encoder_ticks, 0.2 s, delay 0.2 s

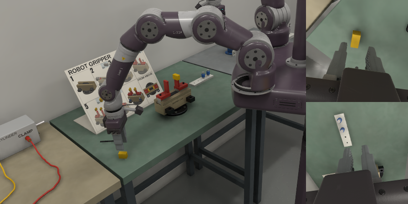R joints 35 7 28 102 0 43 80, 349 -392 275, 1 -1 -100, -91 42 -1, 19. L joints 15 55 19 73 1 33 -1, 509 308 64, -2 -1 -100, 25 -97 1, 36. Torso joints 837. Base. Camera -99 1131 764, 42 -77 -47, -90 -42 -12
2450,2124,2363,3204,2046,2541,2956,19,2219,2678,2270,2876,2054,2428,2034,36,837,0,0,2048

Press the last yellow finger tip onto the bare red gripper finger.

2449,2125,2363,3204,2045,2542,2958,19,2219,2686,2273,2872,2044,2413,2048,36,837,0,0,2048
